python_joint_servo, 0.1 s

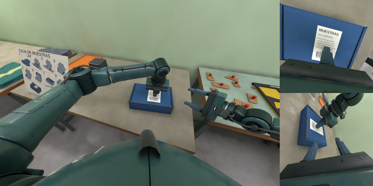R joints 75 89 -103 132 -103 -5 -78, 417 -207 168, 67 69 -26, 39 -4 92, 60. L joints 79 4 -85 79 67 -89 -111, 495 -59 90, 21 -2 -98, -9 -100 0, 0. Torso joints 367. Base. Head 4 46. Camera 109 6 496, 69 5 -72, 7 -100 0
right.servo_j([1.314, 1.562, -1.802, 2.307, -1.803, -0.089, -1.368])
right.gripper.move(0.060)
left.servo_j([1.377, 0.065, -1.475, 1.386, 1.169, -1.545, -1.931])
left.gripper.move(0.000)
torso.move(0.367)
base.move(0.000, 0.000, 0.000)
head.move(0.069, 0.804)

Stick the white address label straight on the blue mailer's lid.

right.servo_j([1.315, 1.559, -1.804, 2.302, -1.819, -0.090, -1.350])
left.servo_j([1.362, 0.061, -1.484, 1.372, 1.160, -1.530, -1.937])
